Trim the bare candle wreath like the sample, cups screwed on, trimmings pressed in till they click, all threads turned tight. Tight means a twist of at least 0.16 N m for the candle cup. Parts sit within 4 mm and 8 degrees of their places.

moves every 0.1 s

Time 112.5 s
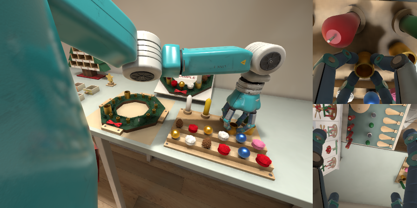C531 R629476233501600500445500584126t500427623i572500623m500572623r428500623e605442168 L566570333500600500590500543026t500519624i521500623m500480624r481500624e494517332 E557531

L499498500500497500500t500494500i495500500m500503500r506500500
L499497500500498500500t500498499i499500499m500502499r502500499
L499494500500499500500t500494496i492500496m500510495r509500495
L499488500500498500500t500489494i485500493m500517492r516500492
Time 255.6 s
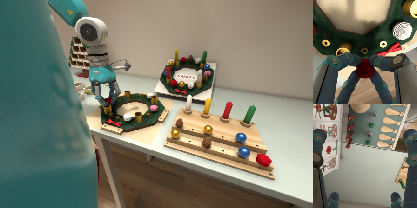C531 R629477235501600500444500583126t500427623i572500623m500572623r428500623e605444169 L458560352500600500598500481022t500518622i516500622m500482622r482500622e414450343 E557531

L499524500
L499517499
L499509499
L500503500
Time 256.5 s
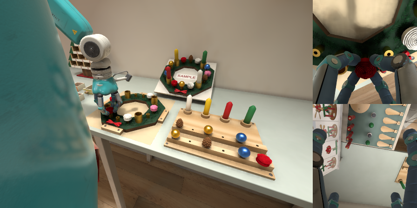C531 R629476233501600500445500584126t500427623i572500623m500572623r428500623e605442168 L460567352500600500598500480024t500518622i518500623m500481623r481500622e414458345 E557531

L499503499
L499503499
L500504499
L500504499
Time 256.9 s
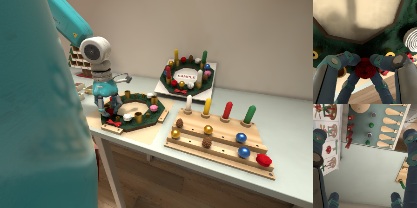C531 R629476233501600500445500584126t500427623i572500623m500572623r428500623e605442168 L460569352500600500598500480024t500519622i518500623m500481623r481500622e414460346 E557531

L499503499
L499504499
L499505500
Lt500488494i484500492r516500493
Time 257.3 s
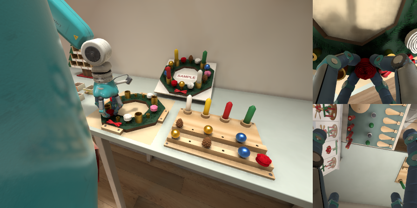C531 R629477235501600500444500583126t500427623i572500623m500572623r428500623e605444169 L458571352500600500598500481024t500518622i518500623m500481623r481500622e412462345 E557531

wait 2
L499502499t500494498i492500497m500509497r508500497
L499500499t500501500i500500501m500501500r501500500
L499499499t500502500i501500500m500499500r499500500
L499497499t500502500i502500500m500498500r498500500
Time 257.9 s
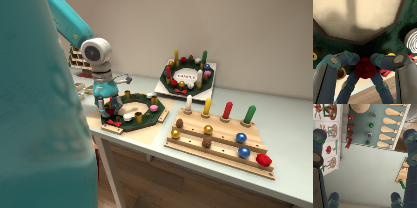C531 R629476233501600500445500584126t500427623i572500623m500572623r428500623e605442168 L460570352500600500598500480027t500520623i520500624m500480623r479500623e414460346 E557531

L499492499t500502500i503500500m500497500r497500500
L501486499t500502500i502500500
L505480498500499500500r499500500
L512475495500497500500i502500500m500498500r499500500
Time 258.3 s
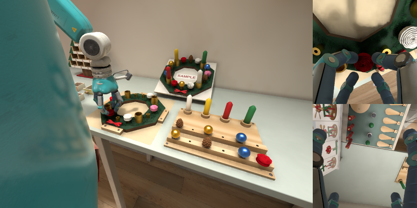C531 R628476233501600500445500583126t500427623i572500623m500572623r428500623e604443167 L459565351500600500598500481032t500523623i522500623m500477623r477500623e413456344 E557531

L524475489500495500500t500501500r499500500
L536479483500494500500i502500500
L546483478500493500500t500501501
L552486476500492500500
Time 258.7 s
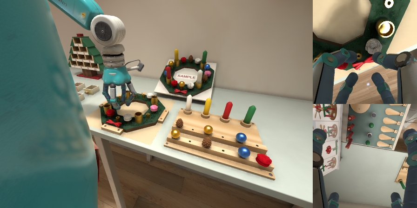C531 R629476233501600500445500584126t500427623i572500623m500572623r428500623e605442168 L476556345500600500599500489035t500524623i524500623m500476623r476500623e416460347 E557531

L555489475500493500500
L556491474500493500500e536559517
L557492473500493500500e550554514
L556493473500493500500e557548509
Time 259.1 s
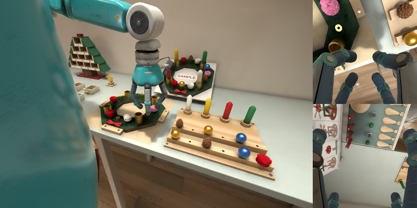C531 R628477233501600500445500583126t500427623i572500623m500572623r428500623e604443167 L498552332500600500600500501035t500524624i524500623m500476623r476500623e430486353 E557531

L555495474500493500500e561540504
L556496473500493500500
L556496473500493500500t500501500
L556497473500493499500
